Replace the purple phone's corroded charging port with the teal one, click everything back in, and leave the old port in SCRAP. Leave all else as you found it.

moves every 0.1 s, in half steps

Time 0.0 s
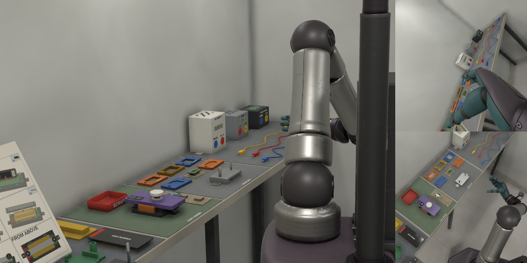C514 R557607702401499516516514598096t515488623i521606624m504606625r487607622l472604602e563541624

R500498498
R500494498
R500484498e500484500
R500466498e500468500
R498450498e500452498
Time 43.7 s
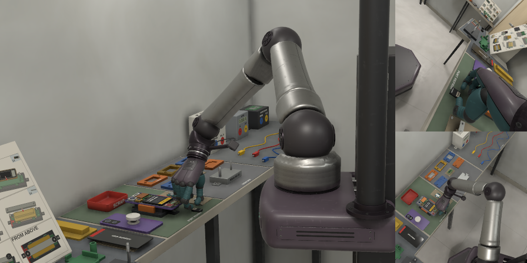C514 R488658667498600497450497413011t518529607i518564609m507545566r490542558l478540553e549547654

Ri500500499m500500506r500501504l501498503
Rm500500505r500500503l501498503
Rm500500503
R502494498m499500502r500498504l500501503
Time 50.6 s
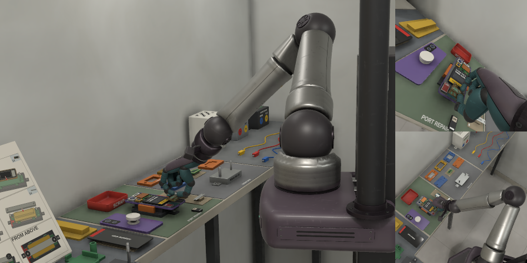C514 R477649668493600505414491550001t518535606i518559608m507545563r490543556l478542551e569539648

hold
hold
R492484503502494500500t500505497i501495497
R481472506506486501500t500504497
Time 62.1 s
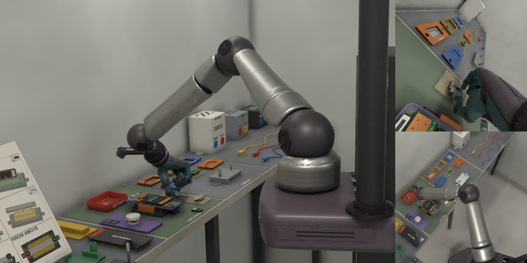C514 R477656694523597493547495588008t518530606i518564608m506543574r490540566l479539560e520551650

R502506498
R502508498500504500500
hold
hold
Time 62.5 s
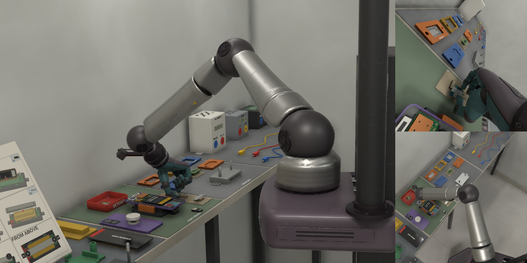C514 R477657694523597493549495587008t518530606i518564608m506543574r490540566l479539560e520552651

hold
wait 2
R502500498
R504502498
hold
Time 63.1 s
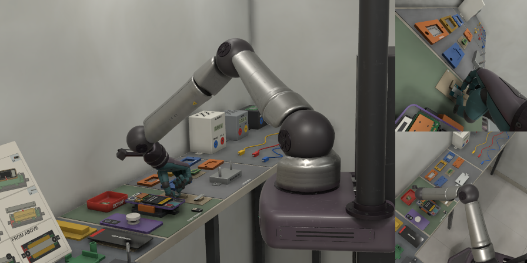C514 R477658694522597493549495587008t518531606i518564608m506543574r490540566l479539560e520552651

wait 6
R502498500
R500494500i500500501
R502494500
R504494498t499499501
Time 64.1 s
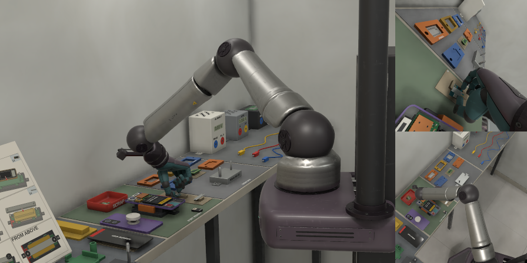C514 R477657694523597493549495587008t518531606i518564608m506543574r490540566l479539560e520552651

R504498498i500500499
R504500498t500500499
R504502498t501500499
hold
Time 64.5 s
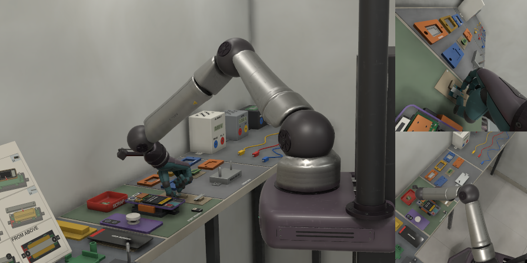C514 R477657694523597493549495587008t517530606i518564607m506543574r490540566l479539560e520552651

R502502498
R502500498
hold
hold
Ri500500501
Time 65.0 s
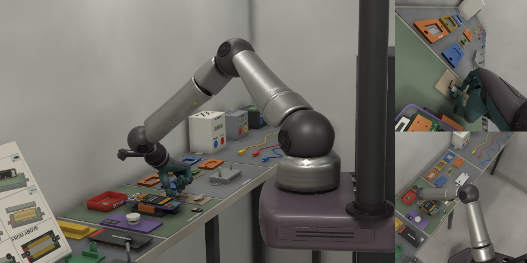C514 R478658694523597493549495587008t518530606i518564607m506543574r490540566l479539560e520552651

Rt499505501i500496501
hold
Rt500504500i501495500
Rt500501500i500496500
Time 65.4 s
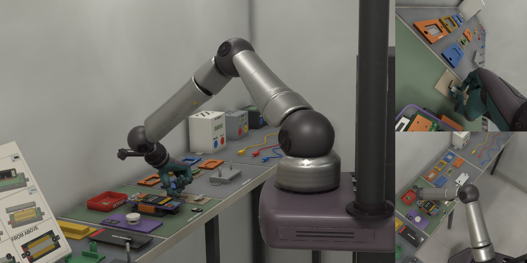C514 R477658694523597493549495587003t517534607i518560608m506543574r490540566l479539560e520552651

Rt500499499i500498499r500500499l500500499
Rt500501498i500497498m500500497r500500497l500500497
Rt501504498i501496498l501500497
Rm500500497r500500497
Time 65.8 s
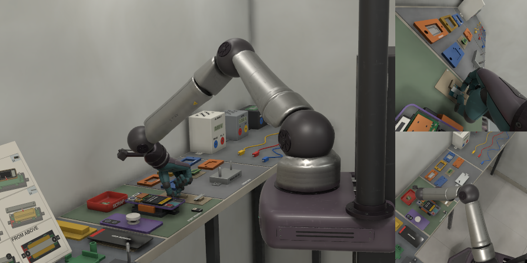C514 R478658694523597493549495587002t517534606i518558607m506543572r490540564l479539557e520552651

Rm500500497r500500497l501501497
Ri501496498m500500497
Rm500500497r500500497
R502494498m500500497r500500497l500500498
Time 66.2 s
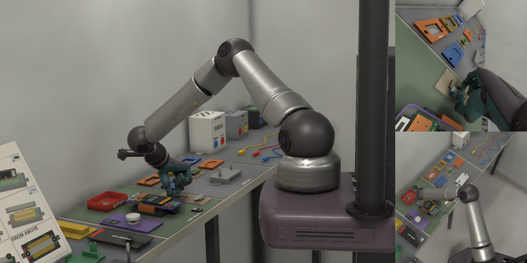C514 R478658694523597493549495587001t518534606i519558607m506543568r490540561l479540555e520552651

R502490498
R502484498t500505498m500500497r500501497l500500498
R504478498
R504464498
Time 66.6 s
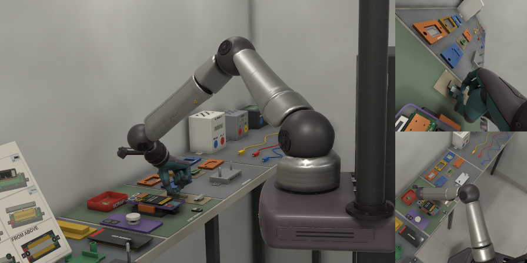C514 R478656694523597493549495587001t518534606i519558607m506544565r490541558l479540552e521551650

R502452496500496502500i500495498m500501498r500501499l500501499
R501448490500484504500
R500454480498468504500
R501470472499456506500m500501499r499501499l500501499
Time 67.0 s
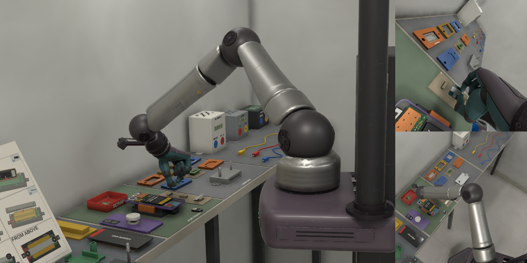C514 R478648692522597494542496591002t517534607i518558608m506544563r490542557l478541551e524544648

R500484466497448508500
R500494464497446508500
R500496464497444510500
R500498464497444510500e551466491
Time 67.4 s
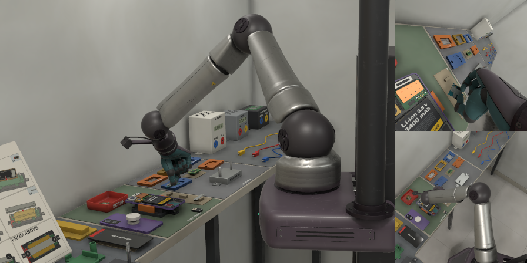C514 R477647687518598499514499599002t517534607i518558608m506545562r489542556l478542551e531537646

R502498466497442510500e553470490
R502498464497442510500e553474490
R500498464497442510500e551476489
R502498464497444508500e551478491
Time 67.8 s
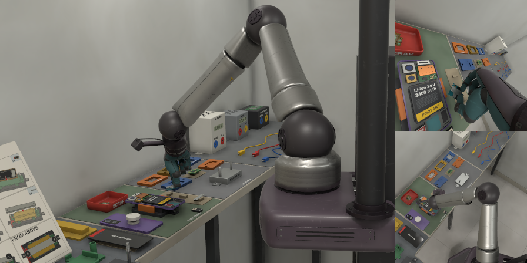C514 R477647682513599502482500598002t517534607i518558608m506545562r489542556l478542551e540532644

R502498466497444508500
R502498466497444510500
R500498466497444510500
R502498466497444510500
